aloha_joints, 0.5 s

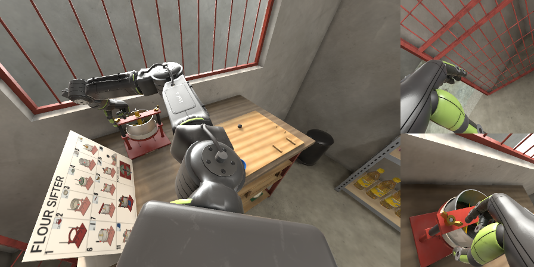R joints 108 65 -116 78 64 -93 109, 483 -570 225, 1 0 -100, -10 -99 0, 29, tips 15 16 125, 15 77 126, 6 44 74, -10 40 66, -22 39 59. L joints 84 77 -38 125 83 -107 51, 375 343 416, 1 0 -100, -98 -17 -1, 96, tips 15 12 123, 21 -106 124, 4 -106 125, -13 -107 122, -28 -104 102. Torso joints 463. Base. Head -81 42. Camera 35 -84 639, 11 -73 -67, -99 -15 0
[1.458, 1.336, -0.667, 2.183, 1.446, -1.859, 0.888, 1.00, 0.015, 0.012, 0.123, 0.021, -0.106, 0.124, 0.004, -0.106, 0.125, -0.013, -0.107, 0.122, -0.028, -0.104, 0.102, 1.884, 1.133, -2.030, 1.367, 1.115, -1.625, 1.897, 0.30, 0.015, 0.016, 0.125, 0.015, 0.077, 0.126, 0.006, 0.044, 0.074, -0.010, 0.040, 0.066, -0.022, 0.039, 0.059, 0.463, 0.000, 0.000, 0.000, -1.422, 0.732]

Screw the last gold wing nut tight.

[1.459, 1.333, -0.668, 2.181, 1.445, -1.861, 0.888, 1.00, 0.015, 0.012, 0.123, 0.021, -0.106, 0.124, 0.004, -0.106, 0.125, -0.013, -0.107, 0.122, -0.028, -0.104, 0.102, 1.864, 0.997, -2.042, 1.311, 1.179, -1.640, 1.965, 0.31, 0.015, 0.016, 0.125, 0.015, 0.077, 0.126, 0.006, 0.044, 0.074, -0.010, 0.040, 0.065, -0.021, 0.039, 0.059, 0.463, 0.000, 0.000, 0.001, -1.420, 0.732]
